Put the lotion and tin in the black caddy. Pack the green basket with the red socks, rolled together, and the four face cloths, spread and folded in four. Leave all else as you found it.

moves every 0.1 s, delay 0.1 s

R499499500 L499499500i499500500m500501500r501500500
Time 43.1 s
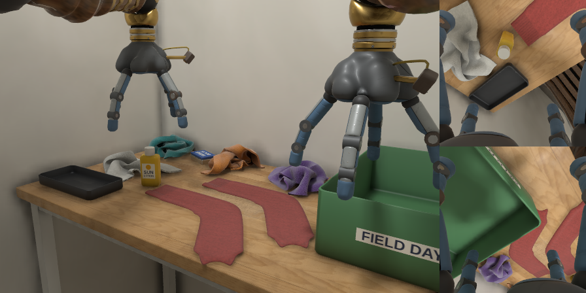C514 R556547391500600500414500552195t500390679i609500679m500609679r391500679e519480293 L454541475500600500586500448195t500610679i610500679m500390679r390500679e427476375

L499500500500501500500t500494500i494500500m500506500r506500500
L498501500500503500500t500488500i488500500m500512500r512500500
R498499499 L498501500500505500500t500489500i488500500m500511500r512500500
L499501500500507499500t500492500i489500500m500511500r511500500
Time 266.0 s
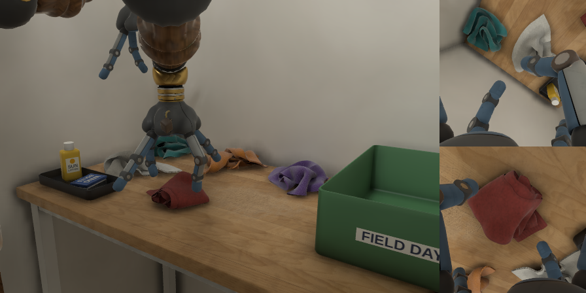C514 R472574455500600499427500568133t500424679i646500658m500576679r354500657e485482354 L449512521511598518569506428040t500530679i646500658m500470679r356500660e407478415

R500513499
R500512499
R500511499
R500508498
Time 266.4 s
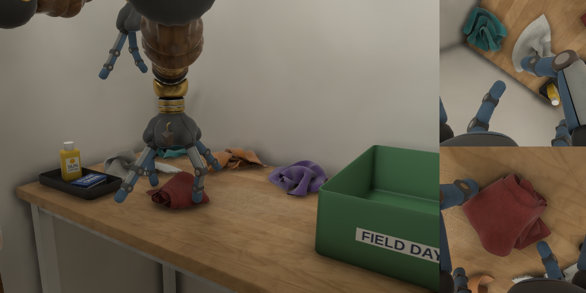C514 R472579455500600499427501568133t500424679i646500658m500576679r354500657e486482356 L449512520511598518569506428040t500530679i646500658m500470679r356500660e407478415

R500505499
R500503499
hold
hold
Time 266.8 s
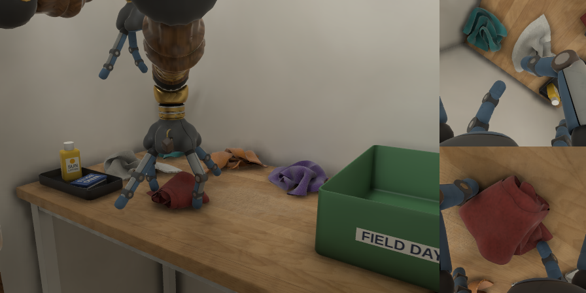C514 R472583455500600500427500568133t500424679i646500658m500576679r354500657e487481357 L449512520511598518569506428040t500530679i646500658m500470679r356500660e407478415

Rt500503500m500497500
Rt500508500m500491500
Rt500512500m500488500
Rt500511500m500488500
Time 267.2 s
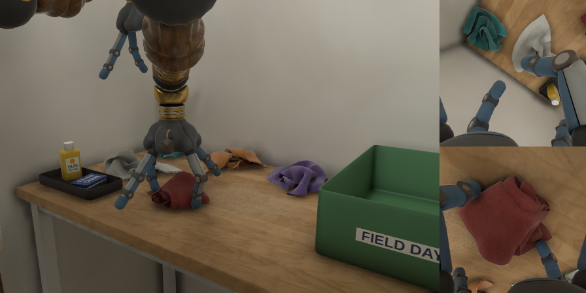C514 R472583455500600500427500568123t500429679i646500658m500572679r354500657e486481356 L449512520511598518569506428040t500530679i646500658m500470679r356500660e407478415

Rt500512500m500488500
Rt500512500m500488500
Rt500512500m500488500
Rt500513500m500488500
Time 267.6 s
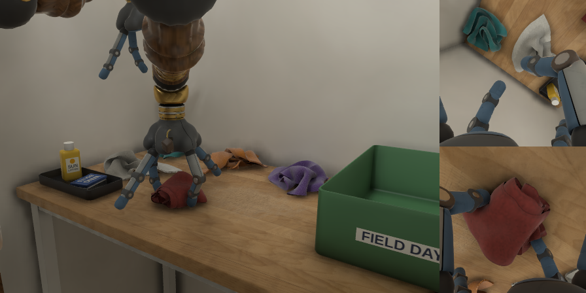C514 R472583455500600500427500568093t500445679i646500658m500557679r354500657e486481356 L449512520511598518569506428040t500530679i646500658m500470679r356500660e407478415

Rt500513500m500488500
Rt500513500m500488500
Rt500513500m500488500
Rt500513500m500488500
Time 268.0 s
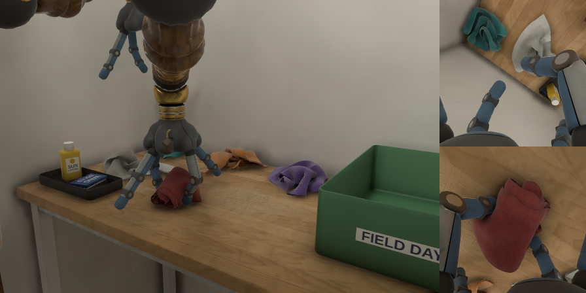C514 R472583455500600500427500568063t500461679i646500658m500544679r354500657e486481356 L449512520511598518569506428040t500530679i646500658m500470679r356500660e407478415

Rt500513499m500488500
Rt500507499m500487500
Rt500505498m500494498
Rt500514494i497500503m500482491r506500505
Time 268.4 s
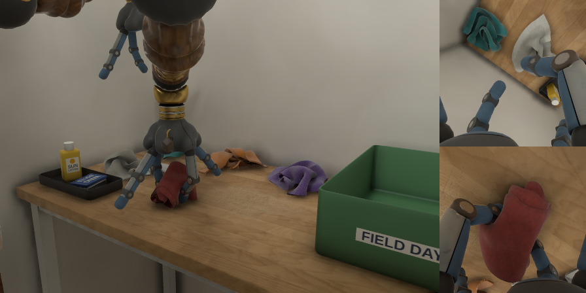C514 R472583455500600500427500568037t500473679i646500658m500530679r354500657e486481357 L449512520511598518569506428040t500530679i646500658m500470679r356500660e407478415

Rt500522489i493500506m500473484r507500506
Rt500520489i491500508m500473485r508500506
Rt500512493i492500506m500482490r508500506
Rt500510495i491500506m500486493r508500506
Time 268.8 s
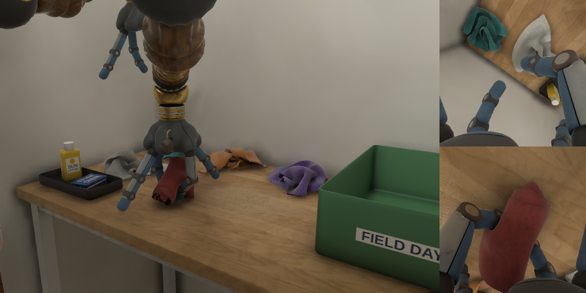C514 R472583455500600500427500568013t500485674i639500664m500518673r362500664e486481357 L449512521511598518569506428040t500530679i646500658m500470679r356500660e407478415

R500499498t500508496i494500504m500488494r508500505
Rt500507496i498500501m500490495r508500505
R501499499t500506497m501492496r508500505
R501499499t500504498m501494498r508500505
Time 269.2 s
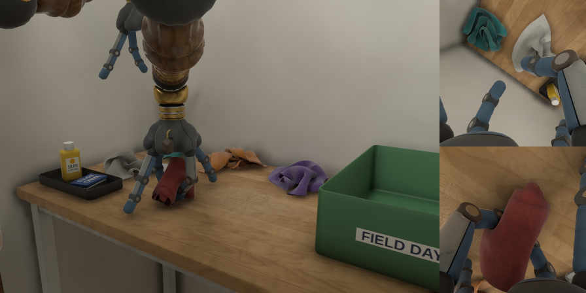C514 R472583455500600500427500568015t500485675i625500674m499519674r372500670e486481356 L449512520511598518569506428040t500530679i646500658m500470679r356500660e407478415

Rt500503499m500496499r509500505
Rt500502499i505500497m500498499r508500504
Rt500501500m500499500
R500499498t500500501i506500496m500501501r502500501
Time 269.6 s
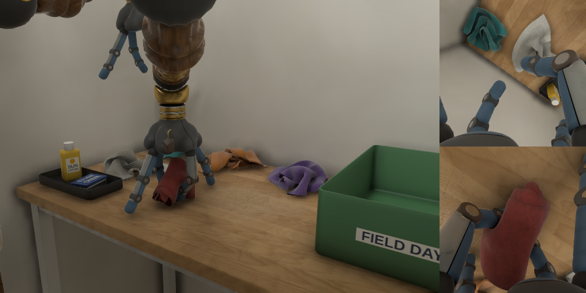C514 R473583455500600500427500568018t500483676i625500674m500521675r382500676e486481356 L449512520511598518569506428040t500530679i646500658m500470679r356500660e407478415

Rt500499501i506500496m500501501r496500498
Ri507500495m500501501r492500496
Ri508500494m500501500r489500494
Ri508500494m500501500r488500493
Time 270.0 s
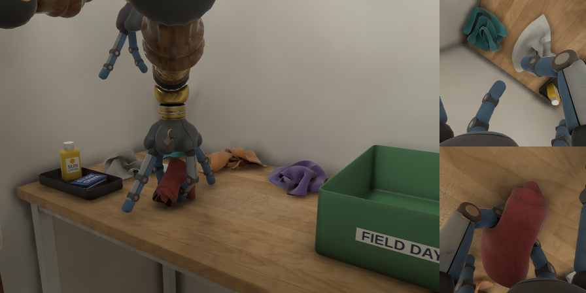C514 R473583455500600500427500568023t500481678i631500670m500524677r377500674e486482356 L449512520511598518569506428040t500530679i646500658m500470679r356500660e407478415

Rt500500501i508500493m500501501r489500493
Ri509500493m500501501r491500494
Rt500499500i508500494r493500495
R501499498t500501500i507500494r494500496
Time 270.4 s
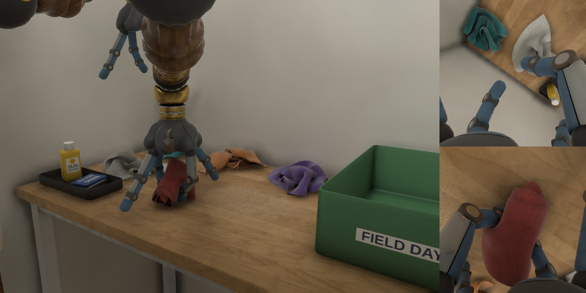C514 R473583455500600500427500568026t500481679i637500665m500526679r364500666e486482356 L449512520511598518569506428040t500530679i646500658m500470679r356500660e407478415

Ri504500496r495500496
Rt500501500
Ri501500499r497500497
hold
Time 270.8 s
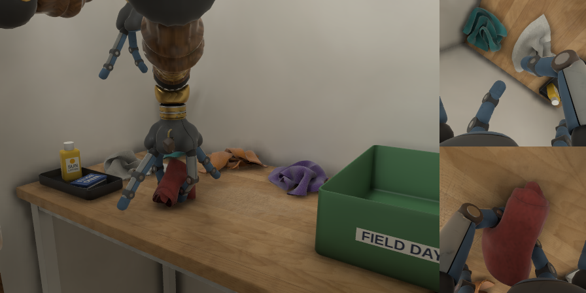C514 R473582454500600500427500568026t500481679i642500660m500526679r362500664e486482356 L449512520511598518569506428040t500530679i646500658m500470679r356500660e407478415

hold
Ri501500500
hold
hold
R500499498
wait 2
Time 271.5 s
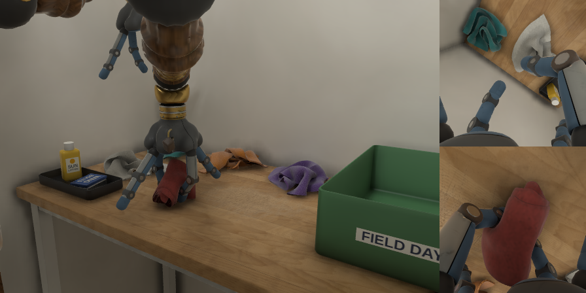C514 R473582454500600500427500568026t500481679i644500660m500526679r360500663e486482355 L449512521511598518569506428040t500530679i646500658m500470679r356500660e407478415

R501499499
hold
hold
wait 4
R500496499
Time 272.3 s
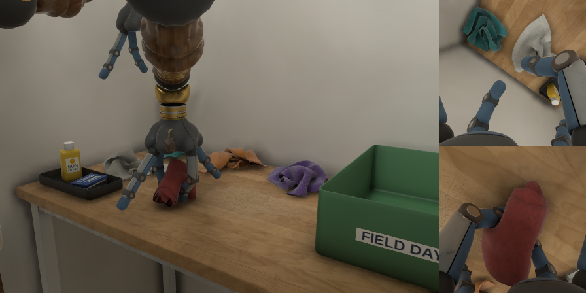C514 R473582454500600500427500568026t500481679i644500660m500526679r360500663e486482355 L449512520511598518569506428040t500530679i646500658m500470679r356500660e407478415

R500492499
R500488499
R500485499
R500482499
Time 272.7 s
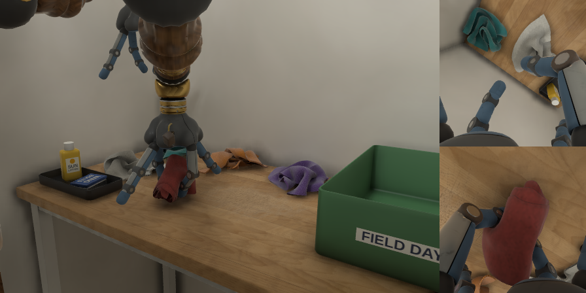C514 R473578454500600500427500568026t500481679i644500660m500526679r360500663e485482354 L449512520511598518569506428040t500530679i646500658m500470679r356500660e407478415

R500481499
R500482499
R500484499
R500487499
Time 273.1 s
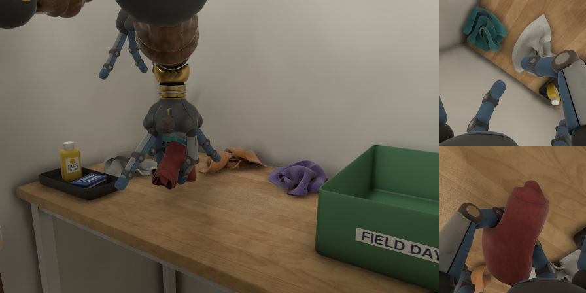C514 R473570454500600500427500568026t500481679i644500660m500526679r360500663e484482352 L449512520511598518569506428040t500530679i646500658m500470679r356500660e407478415

R500491499
R500495499
hold
hold
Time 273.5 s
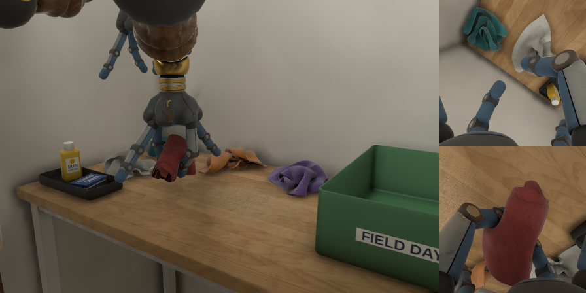C514 R473567454500600500427500568026t500481679i644500660m500526679r360500663e483482351 L449512520511598518569506428040t500530679i646500658m500470679r356500660e407478415

hold
R503495498500502500500
R506491496500503500500
R509486494500504500500
R511483492500505500500
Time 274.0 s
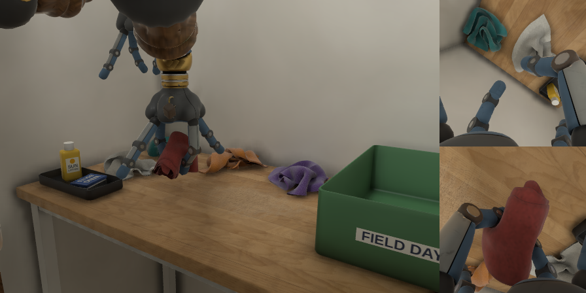C514 R475565453500600500429500571026t500481679i644500660m500526679r360500663e483482350 L449512521511598518569506428040t500530679i646500658m500470679r356500660e407478415

R514480492500507499500
R516478492500507499500
R515477491500507500500
R516477491499508500500
